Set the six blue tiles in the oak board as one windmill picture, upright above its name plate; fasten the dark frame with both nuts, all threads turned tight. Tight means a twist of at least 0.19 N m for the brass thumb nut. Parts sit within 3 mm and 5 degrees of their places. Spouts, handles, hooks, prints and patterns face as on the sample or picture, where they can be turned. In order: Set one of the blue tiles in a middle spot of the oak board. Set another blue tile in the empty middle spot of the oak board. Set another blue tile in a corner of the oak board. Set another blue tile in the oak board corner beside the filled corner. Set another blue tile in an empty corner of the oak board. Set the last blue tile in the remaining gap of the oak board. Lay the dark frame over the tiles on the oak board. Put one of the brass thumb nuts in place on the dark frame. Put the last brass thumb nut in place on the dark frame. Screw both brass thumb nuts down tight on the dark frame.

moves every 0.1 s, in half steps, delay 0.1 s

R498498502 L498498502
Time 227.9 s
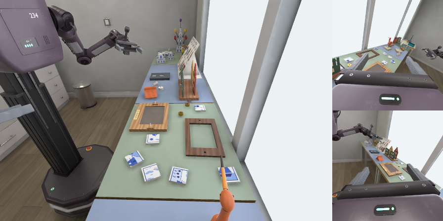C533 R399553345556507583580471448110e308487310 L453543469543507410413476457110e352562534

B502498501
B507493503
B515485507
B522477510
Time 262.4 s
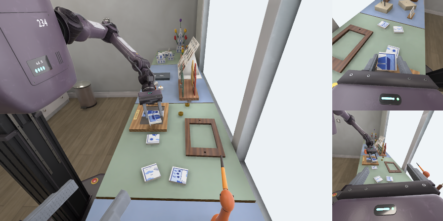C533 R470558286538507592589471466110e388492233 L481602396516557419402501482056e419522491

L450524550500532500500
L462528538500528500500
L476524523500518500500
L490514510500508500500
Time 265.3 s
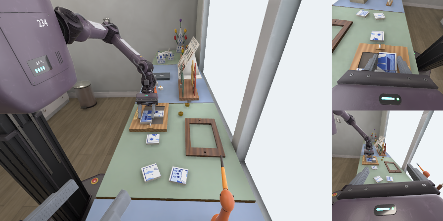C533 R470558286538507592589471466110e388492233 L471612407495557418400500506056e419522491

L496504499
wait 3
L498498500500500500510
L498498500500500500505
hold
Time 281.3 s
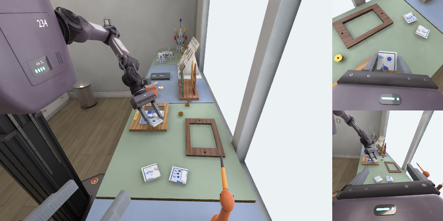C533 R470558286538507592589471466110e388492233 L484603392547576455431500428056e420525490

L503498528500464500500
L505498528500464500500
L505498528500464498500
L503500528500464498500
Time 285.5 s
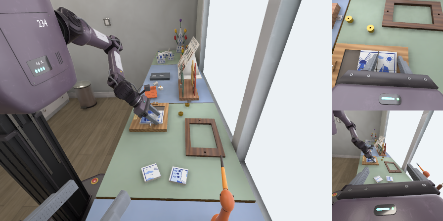C533 R470558286538507592589471466110e388492233 L486613407565576502495507400062e423539485

hold
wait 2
L498492500
L498484500500500498508
L497474494500498498500
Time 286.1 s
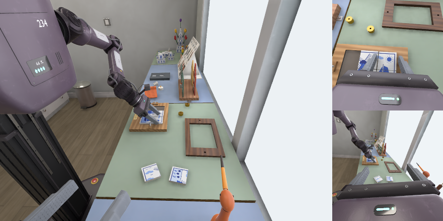C533 R470558286538507592589472466110e388492233 L487612407566575502495507400062e422539485

L497468486e511500496
L497474464498494498500
L498486445498488498500
L496494434498488498500
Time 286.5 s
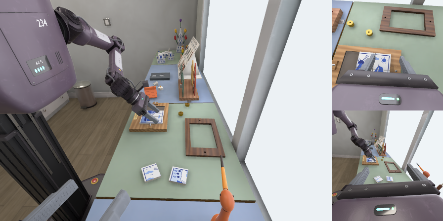C533 R470558286538507592589471466110e388492233 L486607401566575504499506400070e426539483

L495498430500490498500
L495500428499488496500e607504409
L492498416497486496500e588518396
L493498406497486496500e565532390
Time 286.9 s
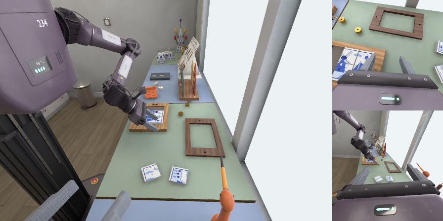C533 R470558286538507592589472466110e388492233 L486606385567573509508505400070e451541466

L490500404497486496500e544538388
L492498404497486496500e528538389
L494498401497486496500e514538390
L494500403497486496500e504534391
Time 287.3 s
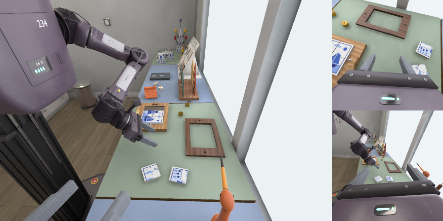C533 R470558286538507592589471466110e388492233 L485606363568572516519503402070e463548441

L495502405497486496500e494530391
L493508410497488496500e485528397
L494514424497488496500
L496518444498490498500
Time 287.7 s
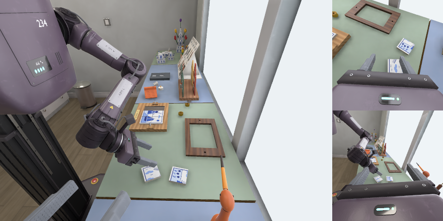C533 R470558286538507592589472466110e388492233 L484608342568570522530501405070e462554417

L496514470498494498500
L498508490
hold
L498500502
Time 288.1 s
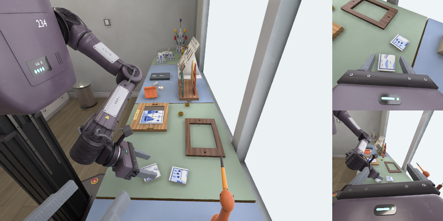C533 R470558286538507592589472466110e388492233 L484611336568569525534500406070e459558407

hold
hold
hold
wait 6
L498510502
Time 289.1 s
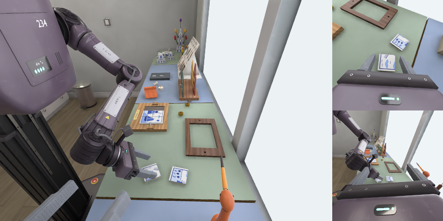C533 R470558286538507592589471466110e388492233 L484611336568569524534500406070e459558408

L498520502
L496524503
L496522503500500500480
L498514500
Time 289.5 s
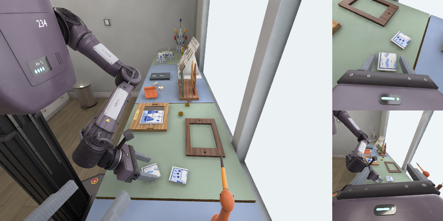C533 R470558286538507592589472466110e388492233 L484615336568569524534500406070e457559407

L500506500
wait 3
L498500502500500500493
hold
hold
L498490502
L498480502
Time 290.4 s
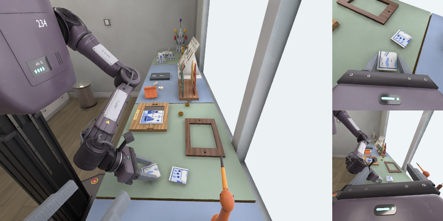C533 R470558286538507592589471466110e388492233 L484617336568569524534500406056e456560407

L499464504
L498450509500504500500
L498450521500514500500
L501460536500524500500e529472556
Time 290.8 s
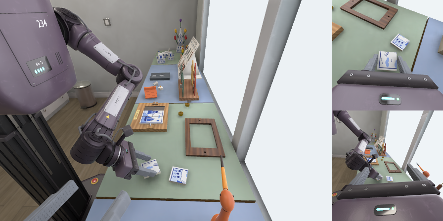C533 R470558286538507592589472466110e388492233 L484610336568570523533500405056e459557409

L502478555500532498500
L502490563500536498500
L500496567500536500500
L498498567500536500500
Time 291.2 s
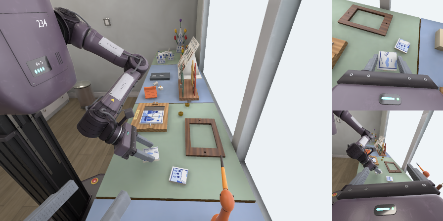C533 R470558286538507592589471466110e388492233 L484604347572569507510500400056e465551427

L499498569500536500500
L500498567500536500500
L500498567500536500500
L500496567500536498500
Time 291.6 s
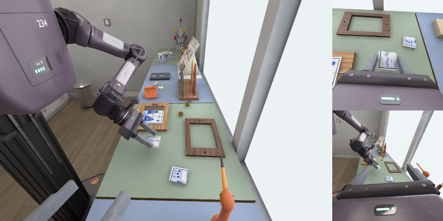C533 R470558286538507592589471466110e388492233 L484604362570570487482500402056e458545454

L501496569500538498500
L501498571500538498500
L499500571500538500500
L501500569500536500500
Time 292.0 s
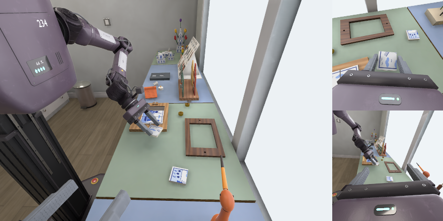C533 R470558286538507592589471466110e388492233 L485603377565569467454501411056e436538480

L500500567500536502500
L500498567500538502500
L501496569500538500500
L500498567498536500500
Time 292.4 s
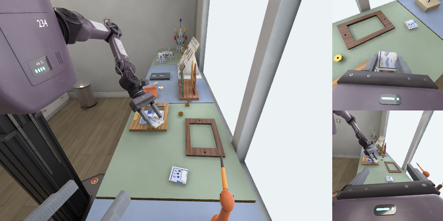C533 R470558286538507592589471466110e388492233 L485603392552570451431500428056e422521490

L500498567498536500500
L502496567500538498500
L500498567500538500500
L500498565500536500500
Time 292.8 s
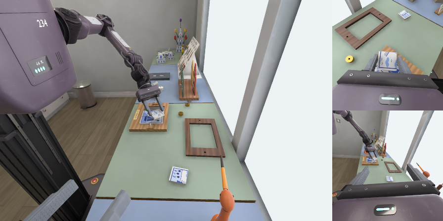C533 R470558286538507592589471466110e388492233 L485603407536570438413500450056e413513493

L500498565500536500500
L500500567500538500500
L500506565500538500500
L502514563500536500500
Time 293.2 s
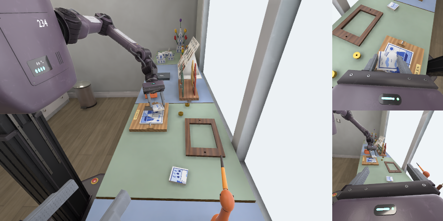C533 R470558286538507592589471466110e388492233 L486603422517570430403500477056e413512493

L500522553500532500500
L499526539500528500500
L498522523500518500500
L499512508500508500500
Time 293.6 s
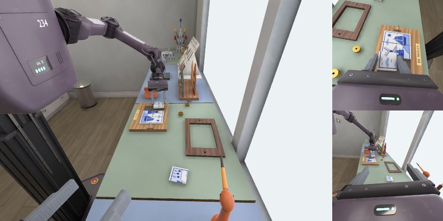C533 R470558286538507592589471466110e388492233 L486608434499569428400500502056e421517491

L496506503
hold
hold
hold
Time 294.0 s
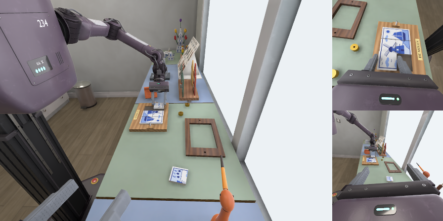C533 R470558286538507592589471466110e388492233 L486610435496569428400500505056e424518490

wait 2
L500498498
hold
L498498498
hold
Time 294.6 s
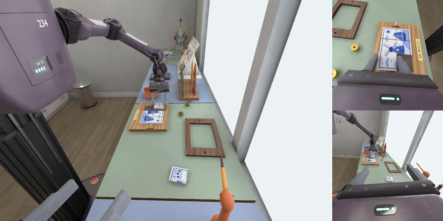C533 R470558286538507592589471466110e388492233 L486610435496569428400500505056e424518490

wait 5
L498502498500502500500
L500504498
L500506500
L498506500
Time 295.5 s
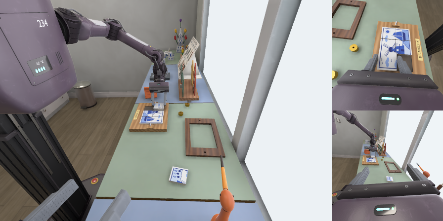C533 R470558286538507592589471466110e388492233 L486610435496569428400500506056e424519490

L495506497
L495506495
L497506494
L498506498
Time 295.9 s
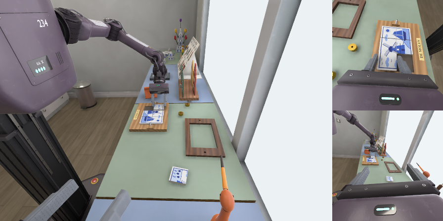C533 R470558286538507592589471466110e388492233 L486612434496569428400500506056e425519490

L500504502
L502504502
hold
hold
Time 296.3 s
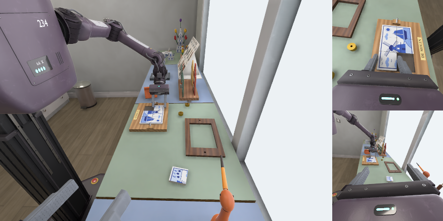C533 R470558286538507592589471466110e388492233 L486613434496569428400500506056e426520489

L498498502
hold
hold
hold
L498498500502500498510
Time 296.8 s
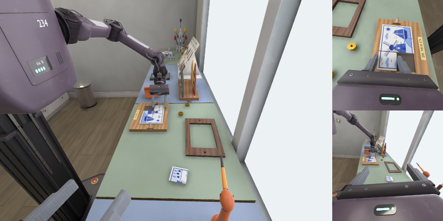C533 R470558286538507592589471466110e388492233 L486614434496569428400500506056e426520489

L498498500500500498506
L498498500500500500500
L498500498
hold
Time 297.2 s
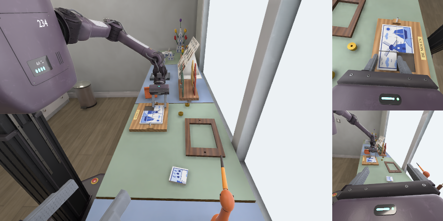C533 R470558286538507592589471466110e388492233 L486613434496570428400500506063e425520489

hold
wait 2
L498492500
L498482500500500500508
L501472494500496500500
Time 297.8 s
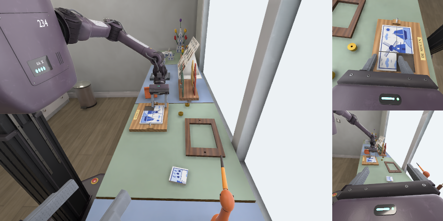C533 R470558286538507592589471466110e388492233 L486612434496570428400500506062e425520490

L503466483500492500500
L505472462498482500500
L511482439496472499500
L514492420496468499500
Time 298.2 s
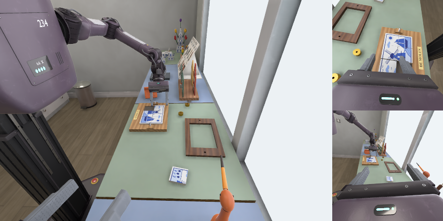C533 R470558286538507592589471466110e388492233 L487607428503569428400500496070e421517491

L519496407496466499500
L521498403496464499500
L519498403496464499500
L519498403498464498500
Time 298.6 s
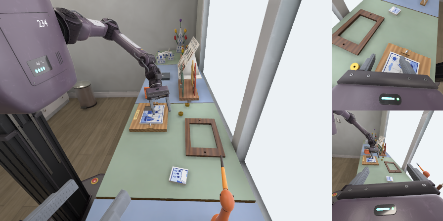C533 R470558286538507592589471466110e388492233 L492606408522567429405500470070e420518491

L519500403498464498500e539532482
L519500403496464499500
L519498403497464496500
L517500403497464496500
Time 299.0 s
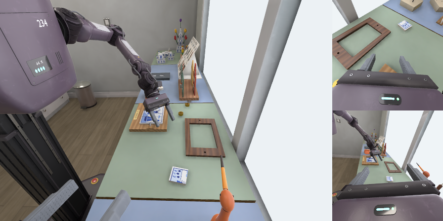C533 R470558286538507592589471466110e388492233 L497606386542565437417500445070e428526487

L517498405497466496500
L517498405498466498500
L519500405500464498500
L519500405499464496500
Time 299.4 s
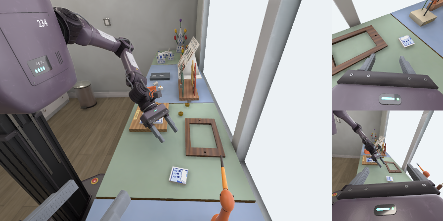C533 R470558286538507592589471466110e388492233 L501606364558563449434499425070e440541476

L519500407499466496500
L519502407499466496500
L516508412497464496500
L513512426499468496500
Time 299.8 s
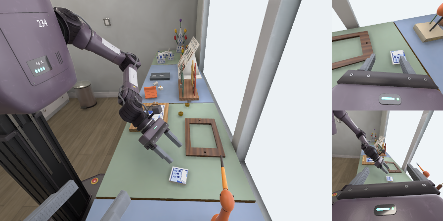C533 R470558286538507592589472466110e388492233 L506607342571561466457500410070e451556452

L510516443499474496500
L506514468500484498500
L502506489500492498500
L500502500
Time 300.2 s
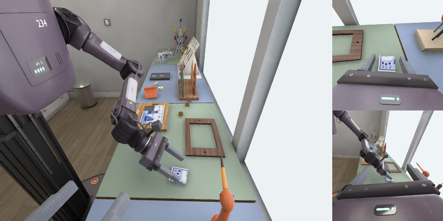C533 R470558286538507592589472466110e388492233 L508610331577560478473500404070e457559431

hold
hold
hold
hold
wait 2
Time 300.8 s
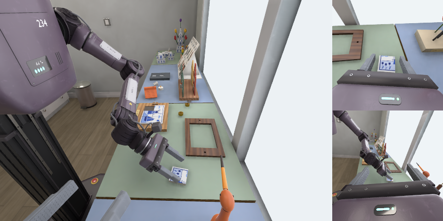C533 R470558286538507592589471466110e388492233 L508610331577560479474500404070e458559430

hold
hold
L496500503
L497500505
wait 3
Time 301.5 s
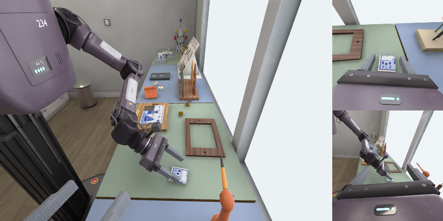C533 R470558286538507592589471466110e388492233 L508610332577560479474500404070e458559430

L498502502
L498508502
L498518502
L498524502
L498520502
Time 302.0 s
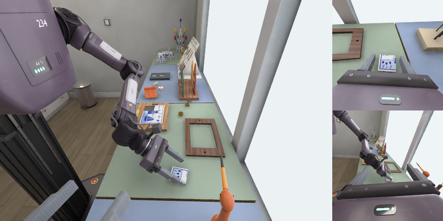C533 R470558286538507592589471466110e388492233 L508613332577560479473500404070e457559430

L498510500500500500480
L498506502
hold
L498500502
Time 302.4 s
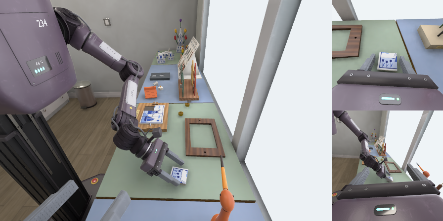C533 R470558286538507592589472466110e388492233 L508616332577560479474500404070e457560429

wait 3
L498498502500500500493
hold
hold
L496490503500500500504
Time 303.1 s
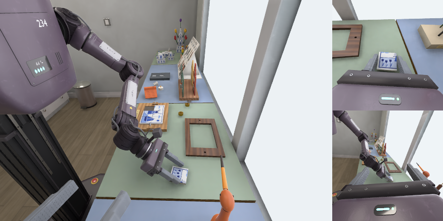C533 R470558286538507592589472466110e388492233 L508616332577560479474500404056e457560429

L496480503
L499462504
L496450511
L489452530500498500500
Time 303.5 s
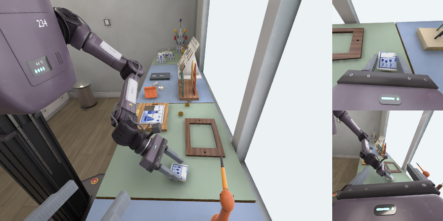C533 R470558286538507592589472466110e388492233 L508610332577560479474500404056e457559430

L482462554500496500500
L474476578500494498500
L469490593500494498500
L468496602500494500500
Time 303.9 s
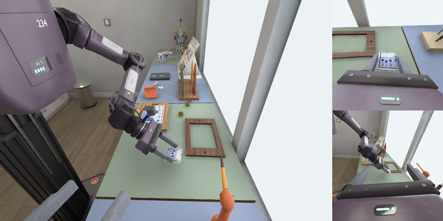C533 R470558286538507592589471466110e388492233 L503604346578560481476500403056e459553441

L466498604500494500500
L464498604500494500500e508438551
L464498602500494500500
L464500602500494500500
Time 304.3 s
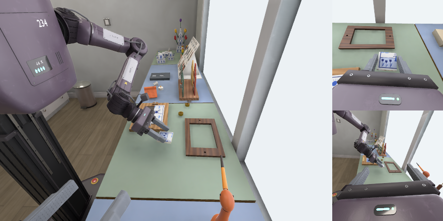C533 R470558286538507592589471466110e388492233 L496603368578560484480500402056e461539455

L466500604502494500500e499456529
L467500606502494500500e468490547
L465500606500492500500e434506573
L465498606500492498500e405504591
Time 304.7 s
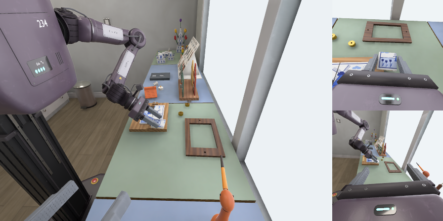C533 R470558286538507592589472466110e388492233 L488603391579561488485500401056e459530464

L464498604500494498500e384486597
L464498602500496498500e368468590
L464500602500494500500e363454574
L466506602500494500500e370444555
